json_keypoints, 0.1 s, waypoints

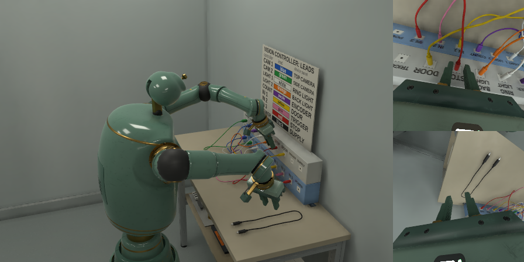R 402 -407 999, 35 23 -91, -57 82 -1, 31. L 633 59 972, 42 0 -91, 0 100 0, 25. Base. Camera -135 -1414 1766, 25 88 -40, 96 -28 -3
{"right": {"points": [359.6, -434.7, 1107.7, 416.3, -427.6, 999.1, 387.6, -385.9, 998.7]}, "left": {"points": [582.8, 58.1, 1080.6, 632.7, 81.3, 971.6, 632.9, 36.0, 971.4]}, "base": [0.0, 0.0, 0.000]}

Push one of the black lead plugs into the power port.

{"right": {"points": [371.3, -419.1, 1077.6, 414.7, -381.8, 969.1, 367.9, -362.7, 968.7]}, "left": {"points": [531.1, 125.5, 1101.1, 579.8, 150.7, 991.7, 580.0, 102.2, 991.3]}, "base": [0.4, 0.1, 0.000]}
